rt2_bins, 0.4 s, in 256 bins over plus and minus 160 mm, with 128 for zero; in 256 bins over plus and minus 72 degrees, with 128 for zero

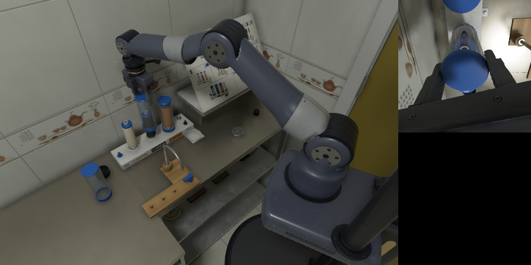R 701 -34 1026, 0 -1 -100, -99 14 0, 57. Base. Camera 141 544 1614, 35 -62 -71, -89 -46 -3

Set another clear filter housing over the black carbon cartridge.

0 128 128 91 128 128 128 153 128 128 128
